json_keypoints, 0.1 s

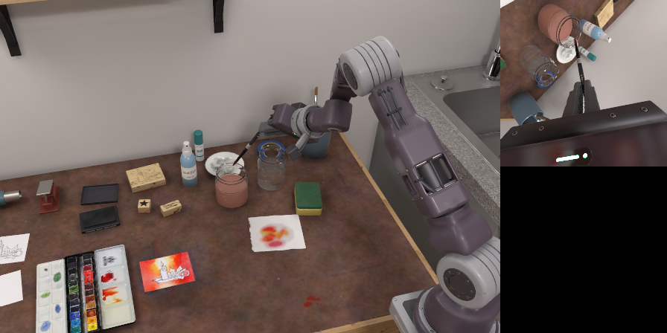R 691 149 229, 75 33 -58, 9 81 58, 6. Camera -277 442 973, 74 -19 -65, -25 -97 0
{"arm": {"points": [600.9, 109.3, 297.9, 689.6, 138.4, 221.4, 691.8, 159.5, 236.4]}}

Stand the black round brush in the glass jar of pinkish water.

{"arm": {"points": [600.9, 113.9, 281.0, 689.8, 145.4, 206.1, 691.5, 161.7, 217.7]}}
